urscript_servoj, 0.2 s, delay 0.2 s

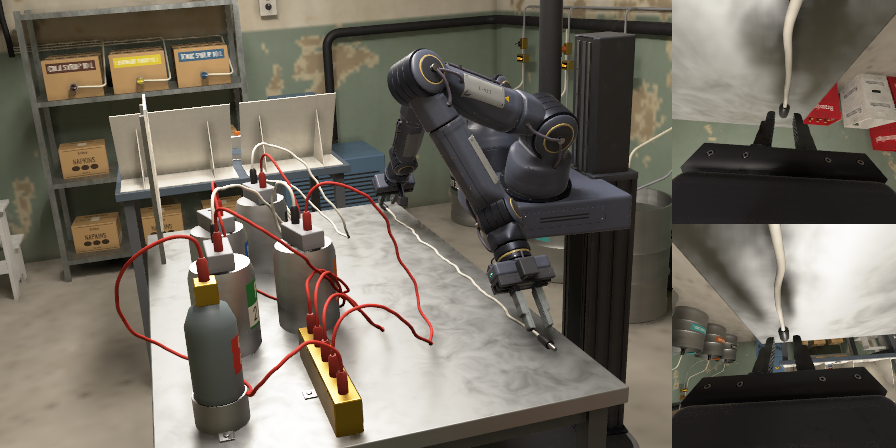R joints -48 91 -56 130 22 -5 -93, 322 -341 836, 11 -70 -70, 99 15 0, 25. L joints 9 62 -49 132 -150 36 44, 195 526 835, -10 70 -71, -99 -15 0, 25. Torso joints 580. Base. Camera 655 1707 1447, -8 -95 -31, -99 11 -7
servoj([-0.8350, 1.5803, -0.9756, 2.2756, 0.3830, -0.0786, -1.6247]) # right
rq_move(196) # right
servoj([0.1636, 1.0765, -0.8568, 2.2986, -2.6120, 0.6283, 0.7622]) # left
rq_move(196) # left
set_torso([0.580])
set_base([0.000, 0.000, 0.0000])

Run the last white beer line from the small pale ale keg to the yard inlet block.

servoj([-0.7429, 1.6088, -0.9719, 2.2401, 0.3661, -0.1413, -1.6260]) # right
servoj([0.2484, 1.1075, -0.8344, 2.2388, -2.6496, 0.6509, 0.7702]) # left
set_base([0.000, 0.000, -0.0003])
